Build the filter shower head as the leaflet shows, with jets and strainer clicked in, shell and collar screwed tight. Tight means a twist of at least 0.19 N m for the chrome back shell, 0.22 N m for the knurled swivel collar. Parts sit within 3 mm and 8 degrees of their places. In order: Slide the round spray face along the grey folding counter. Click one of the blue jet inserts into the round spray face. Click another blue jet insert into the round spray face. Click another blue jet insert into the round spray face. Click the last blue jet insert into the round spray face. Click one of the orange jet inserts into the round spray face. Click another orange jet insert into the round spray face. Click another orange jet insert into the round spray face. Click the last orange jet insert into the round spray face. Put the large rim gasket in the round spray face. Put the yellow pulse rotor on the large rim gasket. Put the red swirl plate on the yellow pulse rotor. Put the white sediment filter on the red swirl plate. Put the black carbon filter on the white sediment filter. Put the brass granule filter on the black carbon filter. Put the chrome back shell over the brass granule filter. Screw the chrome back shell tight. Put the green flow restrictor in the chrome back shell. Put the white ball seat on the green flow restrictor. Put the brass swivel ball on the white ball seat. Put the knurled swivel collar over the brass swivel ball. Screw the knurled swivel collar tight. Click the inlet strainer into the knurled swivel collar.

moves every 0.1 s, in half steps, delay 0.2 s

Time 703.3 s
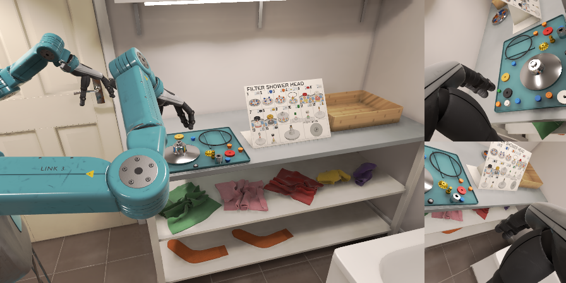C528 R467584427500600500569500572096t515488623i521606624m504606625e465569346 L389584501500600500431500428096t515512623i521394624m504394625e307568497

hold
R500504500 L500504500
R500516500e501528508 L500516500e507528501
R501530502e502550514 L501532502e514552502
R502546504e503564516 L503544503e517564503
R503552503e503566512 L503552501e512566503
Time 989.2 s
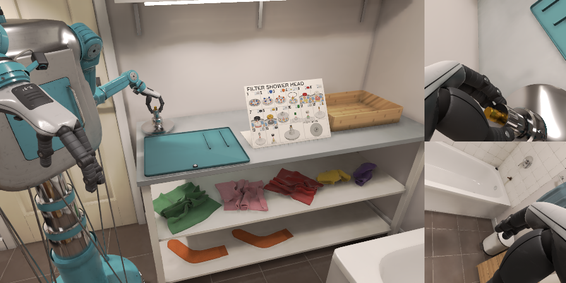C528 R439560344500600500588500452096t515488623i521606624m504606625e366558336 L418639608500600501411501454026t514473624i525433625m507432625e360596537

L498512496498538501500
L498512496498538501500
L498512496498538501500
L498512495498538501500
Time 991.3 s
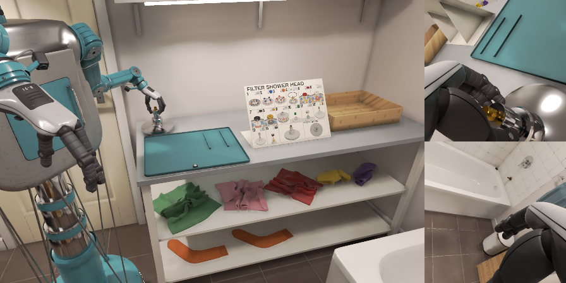C528 R439560344500600500588500452096t515488623i521606624m504606625e366558336 L418641608501600500402501522036t518479624i524428625m506428625e364585554

hold
hold
L500494500501456502500e484526464
L503490501501420502500t499498500i500503500m500503500
L502490499499438498500t499496500i500505500m500505500
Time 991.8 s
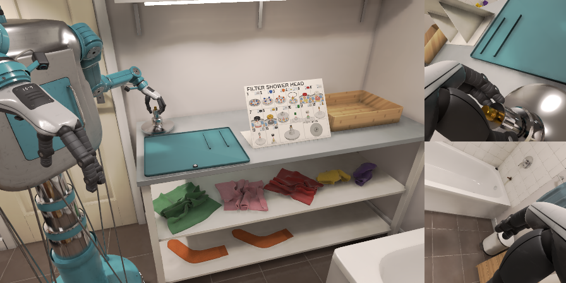C528 R439560345500600500588500452096t515488623i521606624m504606625e366558336 L418641608501600500402501522039t516480624i524426625m506426625e364585554

L502494499499476498500i500505500
Lt500496500i500505500m500505500
Lt500497500i500505500m500505500
Lt500502500i499501500m500505500
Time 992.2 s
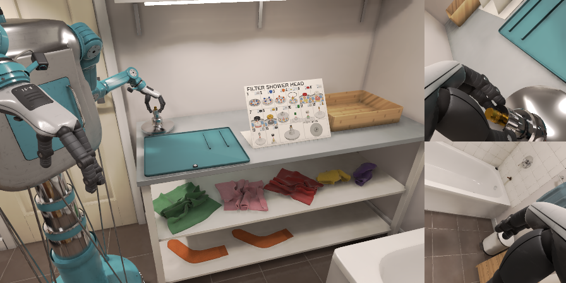C528 R439560344500600500588500452096t515488623i521606624m504606625e366558336 L418639608501600500401501483034t515478624i524429625m506429625e360591545

Lt500496499i499503499m500502499
Lt501486497i499507498m500506497
Lt502476493i498512496m500511495
Lt502480495i498511497m500510496
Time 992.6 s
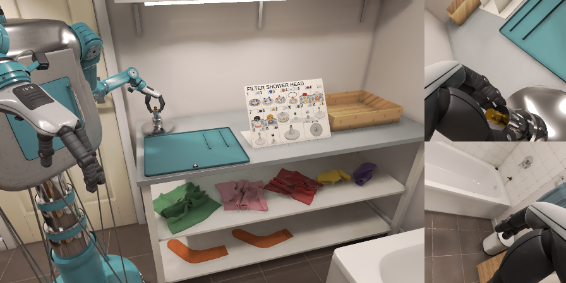C528 R439560345500600500588500452096t515488623i521606624m504606625e366558336 L418639608501600500402501483028t515476624i524433625m506433625e360591545

Lt502480494i498512497m500511496
L498506496500504500500t502479494
L499512494500508500500
L499514494500514500500t502477493i499513496m500512495
L498512496500520500500t502476493
L498512496499524503500i498513496m500512496
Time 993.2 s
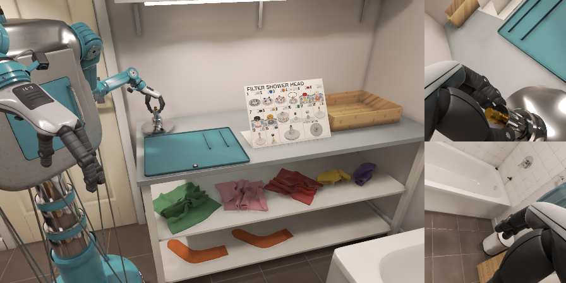C528 R439560344500600500588500452096t515488623i521606624m504606625e366558336 L418639608501600500401501485026t515475624i524433625m506433625e360591545

L498512495499526503500
L498512495498526501500
L498512495498526501500
L498512495498526501500
